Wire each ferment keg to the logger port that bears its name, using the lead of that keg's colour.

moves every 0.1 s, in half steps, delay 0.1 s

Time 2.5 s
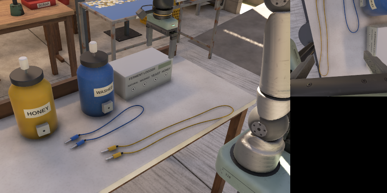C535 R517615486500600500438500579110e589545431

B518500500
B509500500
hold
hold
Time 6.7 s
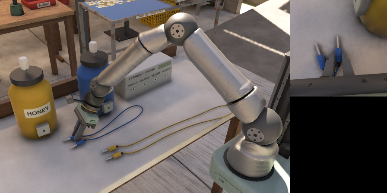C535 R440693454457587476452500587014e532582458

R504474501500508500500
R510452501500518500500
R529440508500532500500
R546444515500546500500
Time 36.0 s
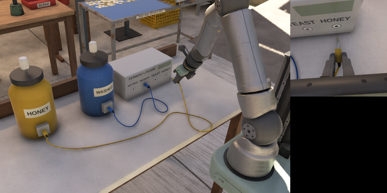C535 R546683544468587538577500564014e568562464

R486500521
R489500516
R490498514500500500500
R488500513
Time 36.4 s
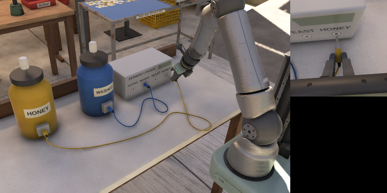C535 R543683548468587538576500565014e565564466

R484500518
R480500527
R477500529
R477500529
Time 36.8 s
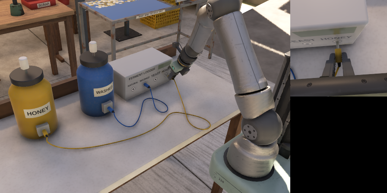C535 R540683552468587537576500565014e562567467

R481500524
hold
hold
hold
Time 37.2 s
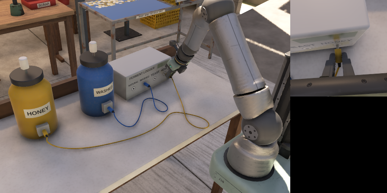C535 R537683556469588537576499565014e559569469

R491498518499490502500
R486498535499480502500
R478498541501486502500
R474498532
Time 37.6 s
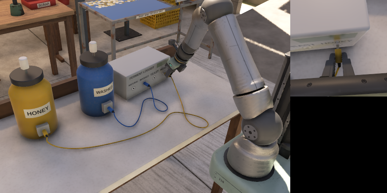C535 R536683559466588534571500571014e559571472

R473498528506500502500
hold
R488498513505500504500
hold
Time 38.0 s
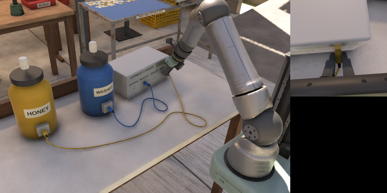C535 R534683562466588532569500572014e557574473

hold
R493498508
R499498504
R502498501
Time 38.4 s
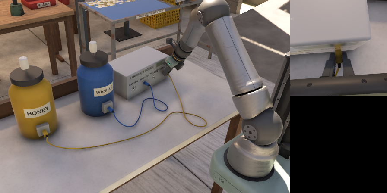C535 R534683562466588533569500572014e558573473

R502496499
hold
hold
R504498499500500500526
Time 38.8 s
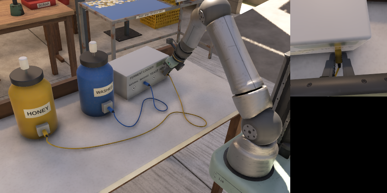C535 R534683562465587534569500572014e559573473

hold
R501498498
hold
R504490495
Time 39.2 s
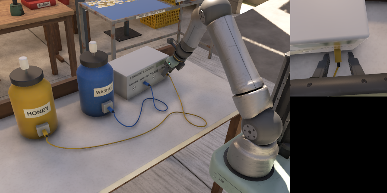C535 R535683562465587534569500572040e559572473

R512474487
R523454478
R532438470
R538428463
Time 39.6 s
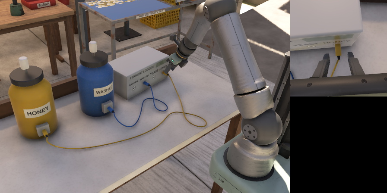C535 R539673557465587534569500572040e563566466

R543426458
R546428457
R546432455500500500500
R546436455
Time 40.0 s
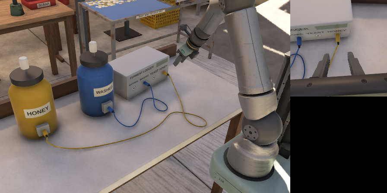C535 R549657548465587534569500572040e571555453

R546440457
R537450465
R526462474
R515478485
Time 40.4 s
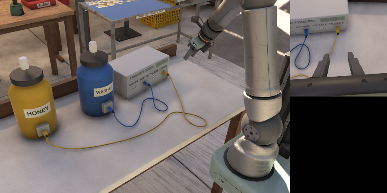C535 R557647540465587534569500572040e577550443

R506492493
hold
hold
hold
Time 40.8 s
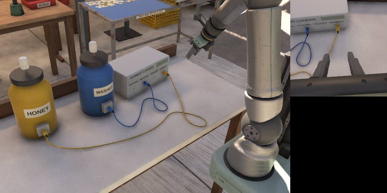C535 R558645539465587534569500572040e580549440

hold
hold
hold
hold
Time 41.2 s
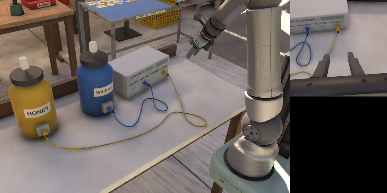C535 R558645539465587534569500572040e579549441

hold
hold
hold
hold
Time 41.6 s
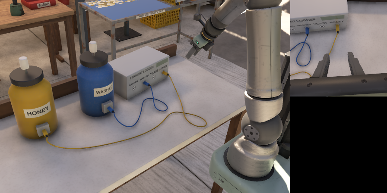C535 R558645539465587534569500572040e579549441

done
